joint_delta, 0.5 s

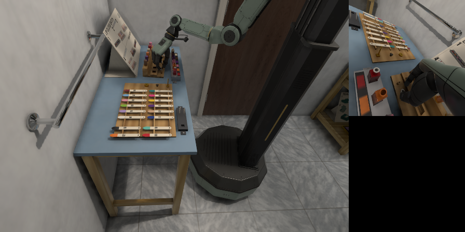R joints 27 13 77 36 -82 -79, 567 -105 804, 0 0 -100, 64 77 0, 8, tips 19 37 149, 21 76 150, 8 53 89, -14 48 80. Torso joints 740. Base. Camera 328 937 1415, 9 -71 -69, -98 -18 6

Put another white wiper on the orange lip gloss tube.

R500508465504516473500t500500499i500501500m500500500r500500500 B500500500
